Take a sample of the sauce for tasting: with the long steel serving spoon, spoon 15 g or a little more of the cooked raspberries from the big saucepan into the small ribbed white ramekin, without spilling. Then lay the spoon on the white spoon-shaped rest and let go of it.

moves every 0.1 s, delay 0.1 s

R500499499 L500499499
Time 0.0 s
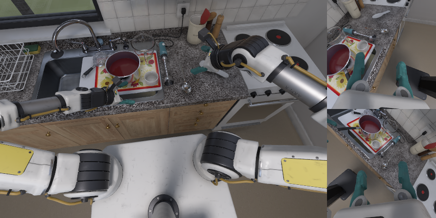C564 R530605349460571558542458581072e594570254 L463643340562560550536535414072e399564261

R500501499 L500502499
R500507499e500508500 L500507499e500508500
R500515500e500516500 L500514500e501515500
R500521500e500522500 L500521500e500521500
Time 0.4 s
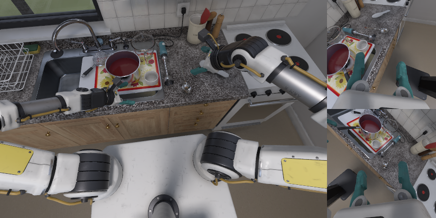C564 R530605349460571558542458581072e594570254 L463644340562560550536535414072e399564262

R500526500e500522500 L500526500e496527502
R500526499e500523500 L500527499e496527502
R500522499e500522500 L500523499e499523501
R500522499e500521500 L500522499e500522500
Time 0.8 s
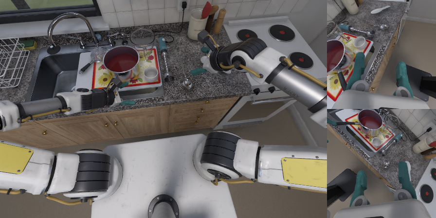C564 R530606349460571558542458580072e594569254 L463645340562560550536535414072e398564262

R500521499e500522500 L500520499e501521500
R500521499e500522500 L500521500e501521500
R500520499e500522500 L500520500e501521500
R500522499e500522500 L500521499e500522500
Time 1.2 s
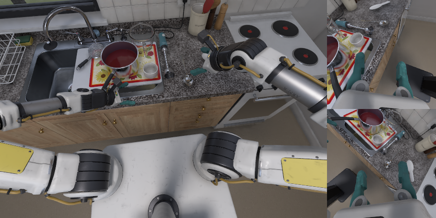C564 R530606349460571558542458580072e594570254 L463645341562560550536535414072e398565262

R500521499e500522500 L500520499e500521499
R500516499e500522500 L500517499e503517498
R500509499e500516500 L500509499e505510497
L500503499e503503498
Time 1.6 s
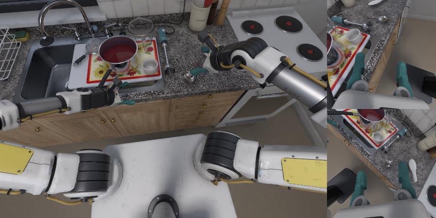C564 R530605349460571558542459581072e594570254 L463643340562560550536535414072e399564261

hold
hold
hold
hold
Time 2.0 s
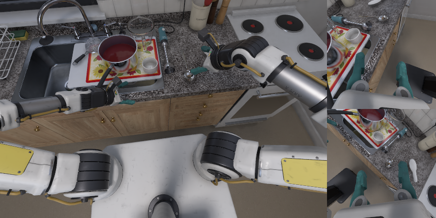C564 R530605349460571558542458581072e594570254 L463643340562560550536535414072e399564262

R500505507498493498490e511510520
R500512514496485496481e517517537
R500516518495482494500
R501516518496482494472
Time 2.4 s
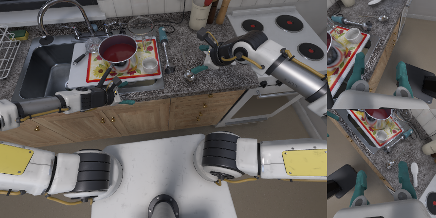C564 R529609354455576547526461588068e598574266 L463643340562560550536535414072e399564261

R500514517496481494500
R500514516496481494487
R500514517496482494500
R500515517496482494490
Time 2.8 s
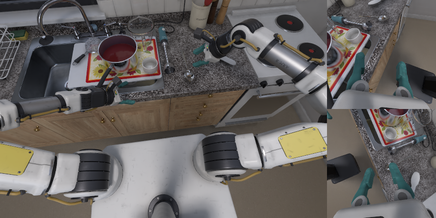C564 R530615361451581532502465594034e600578278 L463643340562560550536535414072e399564261

R501515517496482494500
R501514516497482493500
R501514516498482493500
R501514517499482493500
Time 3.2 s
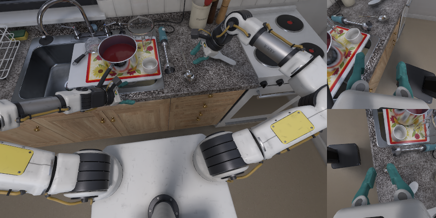C564 R530621368452587514474471592024e598583293 L463643340562560550536535414072e399564261

R501514517500482493500
R501514517500482493500
R501514517501482492500
R502513517501482492500
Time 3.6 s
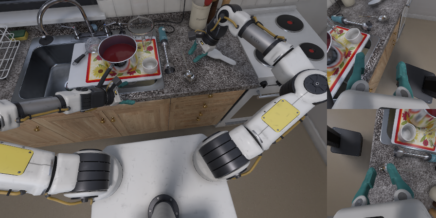C564 R531627376459591501448476582024e592587306 L463643340562560550536535414072e399564261

R502514517501482492500
R502514517501482493500
R502513518502482493500
R502513518503482493500
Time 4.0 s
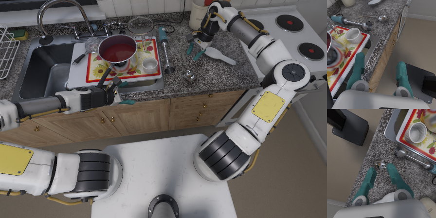C564 R532633383469595492426482565024e584589316 L463643340562560550536535414072e399564261

R501514518504482493500
R502514519504482493500
R502514519505482493500
R502513519506482494500
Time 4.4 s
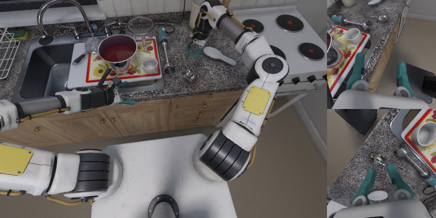C564 R532640392483598489409488539024e573593325 L463643340562560550536535414072e399564261

R502513519506482495500
R502513519506482495500
R502514519506482495500
R502514519506482495500
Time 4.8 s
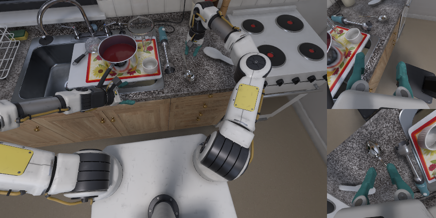C564 R533646399491599492402492516024e567595329 L463643340562560550536535414072e399564261

R502516518506484495500
R501519516506486496500
R501523512505489497500
R501527509504492497500
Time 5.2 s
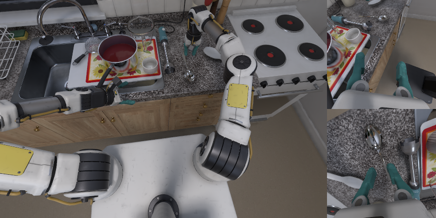C564 R534654407498600497400498493024e560599332 L463643340562560550536535414072e399564261

R501532505503495498500
R501535502
R501536500
R501535499
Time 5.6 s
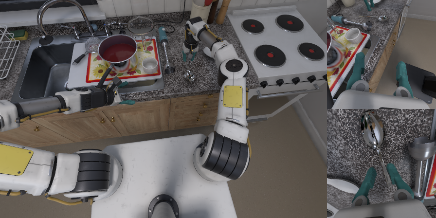C564 R534668409500600500401500487024e557606334 L463643340562560550536535414072e399564261

R500522499
R500508499
L500499499
hold
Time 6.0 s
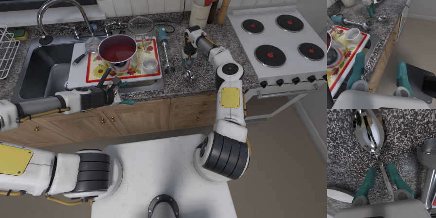C564 R534676409500600500401500487024e557611334 L463643340562560550536535414072e399564261

hold
hold
hold
R501498498
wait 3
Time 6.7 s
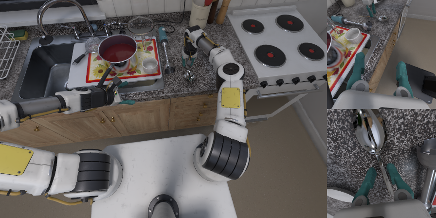C564 R534675409500600500401500487024e557610334 L463643340562560550536535414072e399564261

R500500498
R499502498500499500500
R500504498
R500505497
R500505497
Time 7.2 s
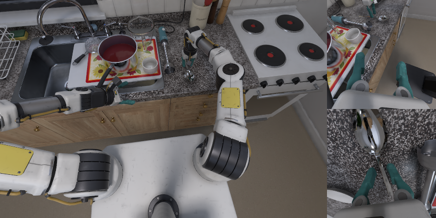C564 R534676408500600500401500486024e557611334 L463643340562560550536535414072e399564261

R500505498
R500505499
R500505499
R500504499
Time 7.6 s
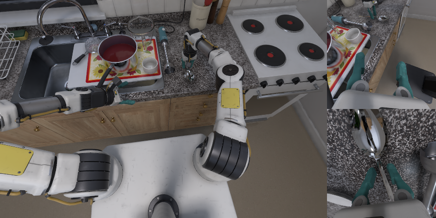C564 R534679408500600500401500486024e557612334 L463643340562560550536535414072e399564261

R500504499
R500505498
R500505498
R500505499
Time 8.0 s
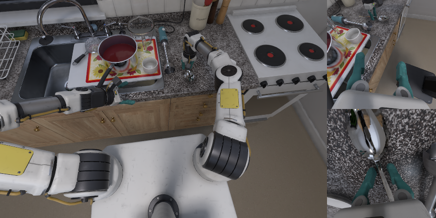C564 R534681408500600500401500486024e556613334 L463643340562560550536535414072e399564261

R500505499
R500499499
hold
hold
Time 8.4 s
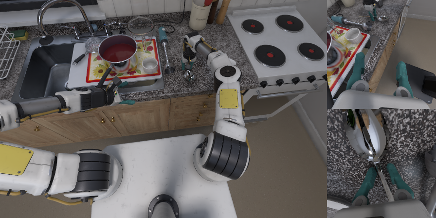C564 R534682408500600500401500486024e556614334 L463643340562560550536535414072e399564261

hold
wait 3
R500499499500499500476
hold
hold
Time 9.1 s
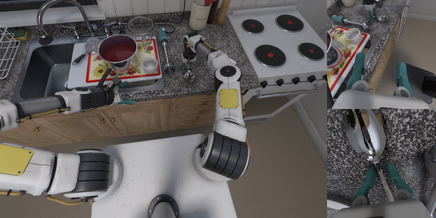C564 R534682408500600500401500486024e556614334 L463643340562560550536535414072e399564261

hold
hold
hold
R501496498
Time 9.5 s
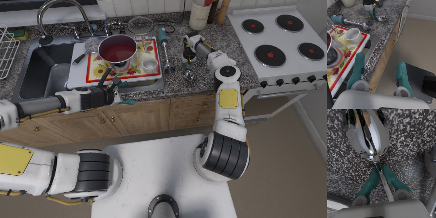C564 R533682408500600500401500486000e556614334 L463643340562560550536535414072e399564261

R501482498
R500466499500501500500
R500460499
R501462498499502500500
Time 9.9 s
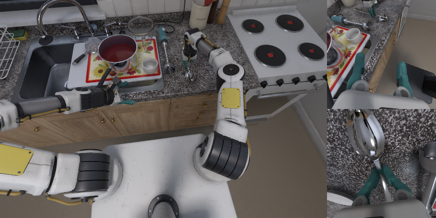C564 R533676408500600500401500486000e558610333 L463643340562560550536535414072e399564260

R501469498499505500500
R502476499500509500500
R503485499500513500500
R504492498500517500500
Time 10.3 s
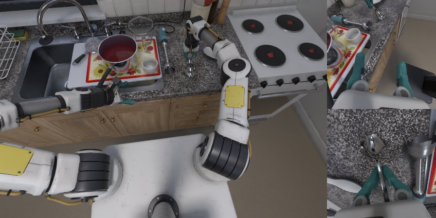C564 R534663408500600500400500493000e559604333 L463643340562560550536535414072e399564261

R505496498500519500500
R505498498500519500500
R504499498499519500500
R504499497500519500500
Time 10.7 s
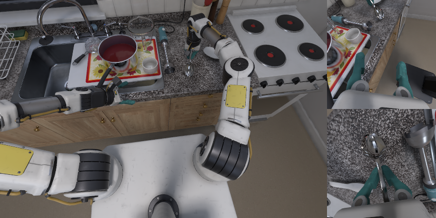C564 R536661408500600500402500519000e560603333 L463643340562560550536535414072e399564261

R504499497500519500500
R504498498500519500500
R505498498500520500500
R504499498500520500500
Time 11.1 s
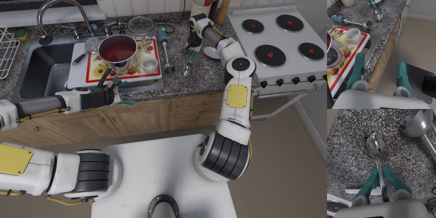C564 R537661407500600499411500545000e561602332 L463643340562560550536535414072e399564261

R504499498500520500500
R504499498500519500500
R505498498500519500500
R504498498500519500500
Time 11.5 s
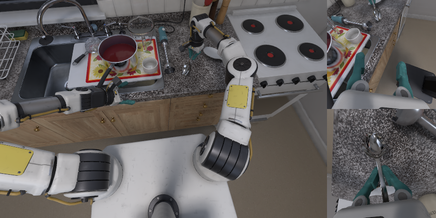C564 R539661407500600499427501569000e562602332 L463643340562560550536535414072e399564261

R504499498500520500500
R504499498500520500500
R504498498500519500500
R504498497500519500500
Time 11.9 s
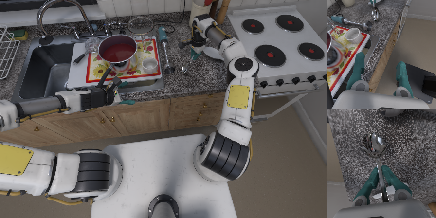C564 R541661407500600499450501586000e563601331 L463643340562560550536535414072e399564261

R504499497500519500500
R505499498500519500500
R505499498500520500500
R504499498500520500500
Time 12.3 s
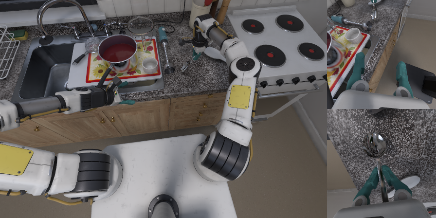C564 R542661406500600499475501597000e564601331 L463643340562560550536535414072e399564261

R504499498500519500500
R504498498500519500500
R504498498500520500500
R504499498500519500500
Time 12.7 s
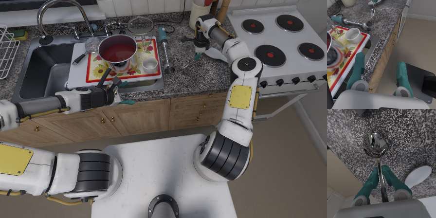C564 R544661406500600499504501600000e565600330 L463643340562560550536535414072e399564261

R504499498500519500500
R504499498500519500500
R504504498500517499500
R503511498500514499500
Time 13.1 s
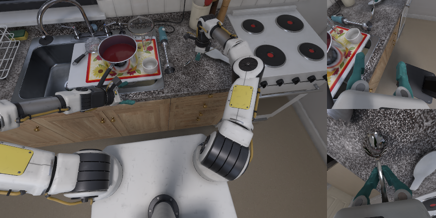C564 R546661406499600499534501594000e566600330 L463643340562560550536535414072e399564261

R502521498501509500500
R501529498501505500500
R500533498
R499532499
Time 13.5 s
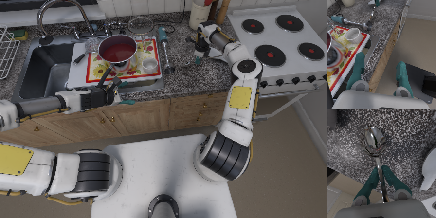C564 R547669405500600499545501589000e566603330 L463643340562560550536535414072e399564261

R500522499
R500510498
R500501498
hold
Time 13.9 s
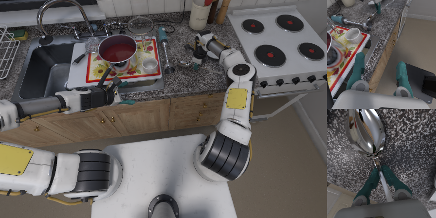C564 R547679405500600499546501589000e565608331 L463643340562560550536535414072e399564261

R500499499
R500500499504500500500
R500501500508499500500
R501501500511499500500
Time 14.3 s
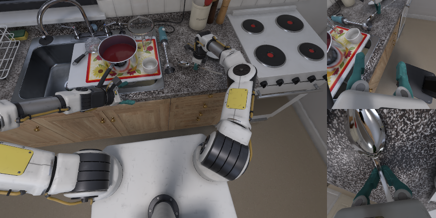C564 R547680405500600501545499589000e566608330 L463643340562560550536535414072e399564261

R501501500512499501500
R501501500513499501500
R500501500512499501518
R500500500509500500500
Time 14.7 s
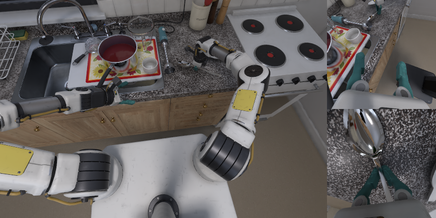C564 R547681406500598520544482588000e575604326 L463643340562560550536535414072e399564261

hold
hold
hold
hold
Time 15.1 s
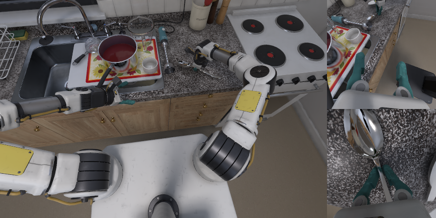C564 R547681406500597526544477587016e576604325 L463643340562560550536535414072e399564261

hold
hold
hold
hold
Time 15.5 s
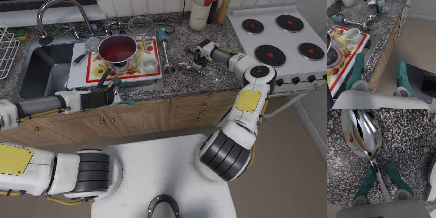C564 R547681406500597525544477587024e576604325 L463643340562560550536535414072e399564261

R500494498496499506503
R501488497492499512505
R504487496492499515500
R506489495495498516506
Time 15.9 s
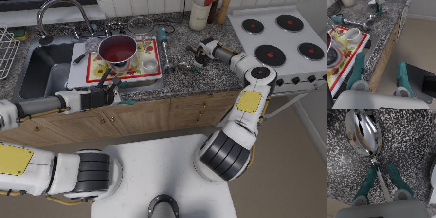C564 R547679406492598520545486588024e578605324 L463643340562560550536535414072e399564261

R510493493499498516500
R513496492503499516500
R515497491506500517500
R516497491507500518504
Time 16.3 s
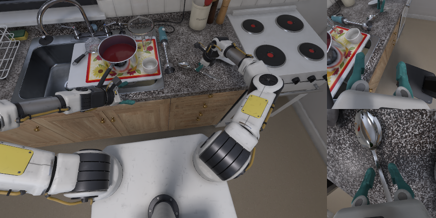C564 R551676403470594517545498589030e584609320 L463643340562560550536535414072e399564261

R516497492507499517500
R514498492506499516500
R509499495504500510500
R503499497502500504500
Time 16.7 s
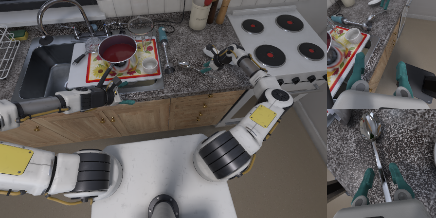C564 R557675400449582525544500590034e592617310 L463643340562560550536535414072e399564261

hold
hold
hold
R500499499
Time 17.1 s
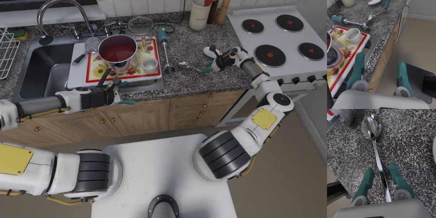C564 R558675400446580527544500590034e593619309 L463643340562560550536535414072e399564261

R500500499
R499506497500499500500
R498512495500498499500
R498513496
R499512498
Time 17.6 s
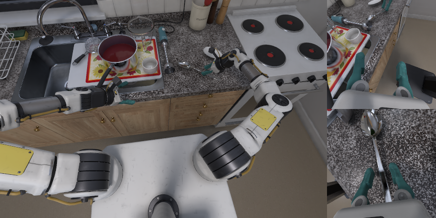C564 R557679399446580526543500590034e592621309 L463643340562560550536535414072e399564261

R500508498
R500504499
R500501499500500500500
hold
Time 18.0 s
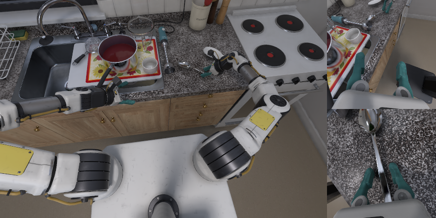C564 R557681399446580526543500591034e592622309 L463643340562560550536535414072e399564261

hold
R500500499500500500490
R500500499500500500490
R500500499500500500490
hold
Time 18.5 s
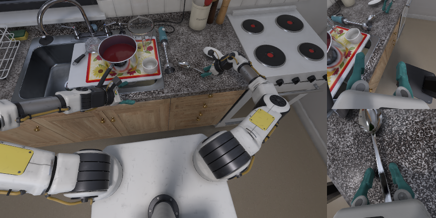C564 R558681399445580525543500591032e592622309 L463643340562560550536535414072e399564261

R499500499500500500474
R499500499
hold
hold
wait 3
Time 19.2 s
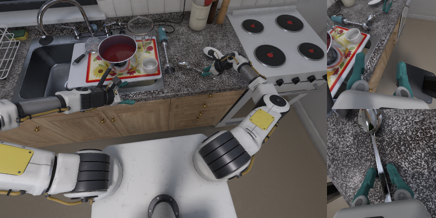C564 R558681399445580526543500590024e592622309 L463643340562560550536535414072e399564261

hold
hold
hold
R499497499
R499485499501500503500
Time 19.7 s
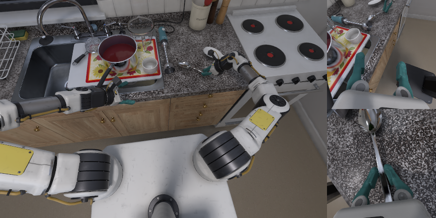C564 R557682399445580525543500591012e592622309 L463643340562560550536535414072e399564261

R499470499503500506500
R499462499504500508500
R497461499504500508500
R493462500503500507500
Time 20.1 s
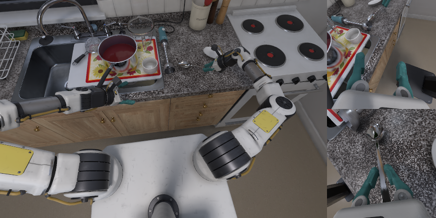C564 R557670399439574529543500590012e594620307 L463643340562560550536535414072e399564261

R488462501503500506500
R481462501503500506500
R476462500502501505500
R470462500501501503500
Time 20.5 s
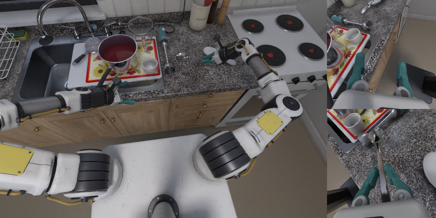C564 R551655400434568532543500590012e596616305 L463643340562560550536535414072e399564261

R465461501501502502500
R461464501
R459467501501502502500
R456472501
